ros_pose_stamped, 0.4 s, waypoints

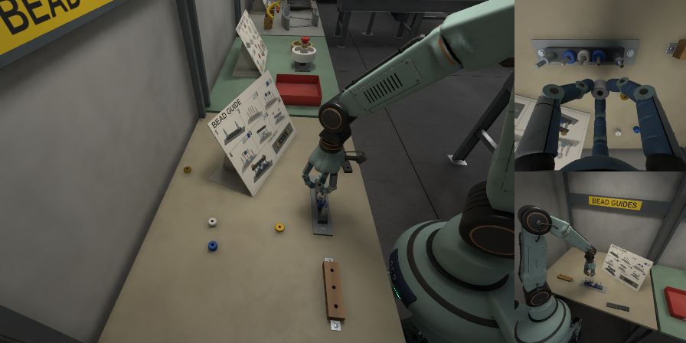R 286 -200 133, 1 0 -100, 55 84 1, 22, tips 0 -18 146, 16 9 146, -17 10 146. Base. Camera 449 312 703, 3 -70 -71, -100 -4 -1
pose: {position: {x: 0.2855, y: -0.2002, z: 0.1328}, orientation: {x: 0.287, y: 0.958, z: 0.001, w: 0.007}}
gripper: {position: 0.0219}
thumb: {thumb_x: 0.0000, thumb_y: -0.0185, thumb_z: 0.1461}
index: {index_x: 0.0156, index_y: 0.0094, index_z: 0.1462}
middle: {middle_x: -0.0175, middle_y: 0.0100, middle_z: 0.1460}
base: {forward: 0.0000, left: 0.0000, turn_left: 0.000}

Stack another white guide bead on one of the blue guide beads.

pose: {position: {x: 0.2601, y: -0.2029, z: 0.1320}, orientation: {x: 0.286, y: 0.958, z: 0.000, w: 0.003}}
gripper: {position: 0.0068}
thumb: {thumb_x: 0.0000, thumb_y: -0.0086, thumb_z: 0.1415}
index: {index_x: 0.0036, index_y: 0.0014, index_z: 0.1392}
middle: {middle_x: -0.0041, middle_y: 0.0023, middle_z: 0.1395}
